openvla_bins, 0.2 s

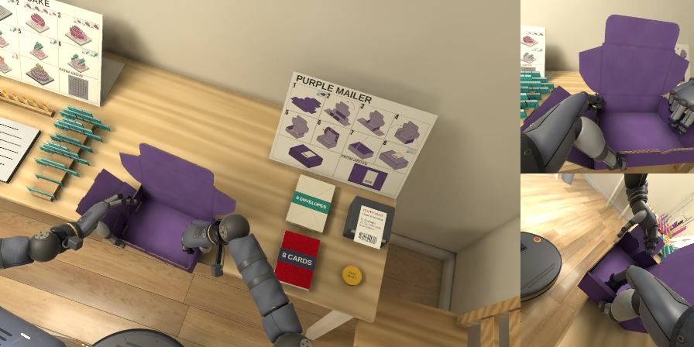R -170 213 1247, -2 46 89, -98 -20 8, 8, tips 15 36 124, 23 61 125, 6 59 124, -10 41 60, -22 41 54. L -364 135 1233, 66 30 69, -17 95 -26, 96, tips 15 14 122, 21 -107 123, 4 -108 124, -13 -107 121, -28 -105 101. Base. Camera 1265, 9 -44 -89

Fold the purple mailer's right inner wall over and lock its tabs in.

128 128 128 128 128 128 0 128 128 128 128 128 128 128 128 128 128 128 128 128 128 128 128 128 128 127 128 128 255 128 129 128 128 128 128 128 128 128 128 128 128 128 128 128 128 128 128
